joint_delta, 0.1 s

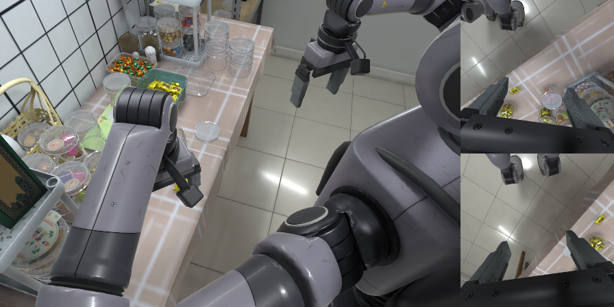R joints 111 9 -83 97 -68 98 -89, 341 5 334, 0 0 -100, 0 100 0, 94. L joints 36 106 -17 131 113 -96 35, 265 390 294, 0 0 -100, 0 100 0, 94. Torso joints 359. Camera -3 435 765, 51 -33 -79, -48 -88 6

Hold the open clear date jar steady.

hold
